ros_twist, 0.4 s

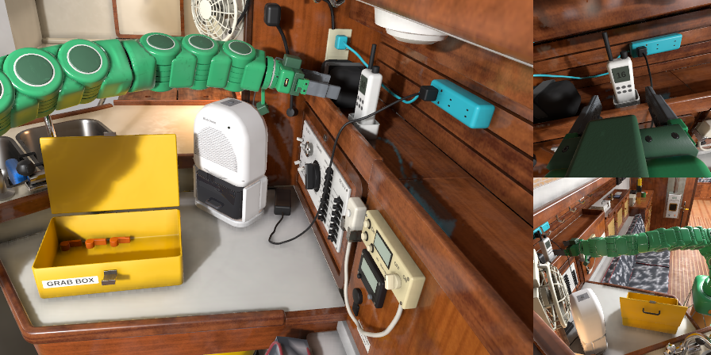R 325 -904 457, -6 -98 -18, -100 6 1, 80. Camera -566 -593 735, 85 -18 -49, -17 -98 6

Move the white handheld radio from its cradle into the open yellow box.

twist: {linear: {x: 0.002, y: -0.072, z: -0.004}, angular: {x: -0.33, y: -0.01, z: 0.12}}
gripper: {position: 0.080}
